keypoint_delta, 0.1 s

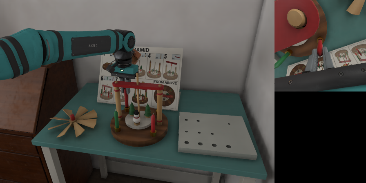R -68 458 853, 0 100 0, -92 0 39, 14. Camera 1394, -2 48 88, 100 4 0

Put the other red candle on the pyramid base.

R500508500487499505513499494
